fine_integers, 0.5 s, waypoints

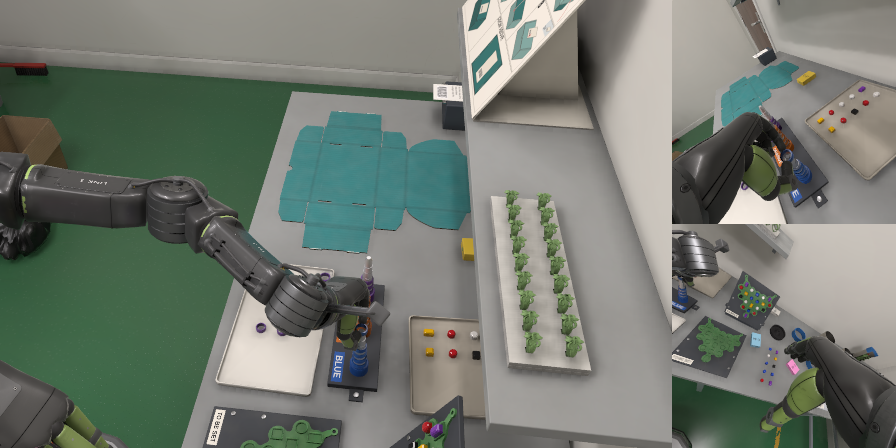R 445 -104 334, 0 0 -100, 100 0 0, 96, tips 15 -12 123, 21 106 124, 4 106 125, -13 107 122, -28 104 102. L 657 285 119, 24 7 -97, 2 -100 -7, 9, tips 17 -26 107, 18 -57 108, 6 -44 69, -10 -41 61, -21 -40 55. Base. Camera 787 -288 913, -21 69 -69, 95 30 1
44455,-10352,33355,-22209,-22201,30,9600,1497,-1202,12307,2111,10563,12425,395,10632,12533,-1254,10667,12163,-2813,10435,10223,65743,28488,11882,-30463,-99,-3704,872,1721,-2646,10662,1840,-5679,10831,624,-4357,6864,-978,-4086,6095,-2129,-3964,5530,0,0,0

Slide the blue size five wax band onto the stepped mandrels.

44480,-10346,33343,-22221,-22214,45,9600,1492,-1200,12307,2112,10562,12425,393,10631,12533,-1256,10666,12164,-2815,10434,10224,65730,28513,8867,-30468,-95,-3687,498,1697,-2777,10537,1867,-5396,10662,616,-4355,6875,-989,-4108,6105,-2076,-3932,5598,3,-6,-2
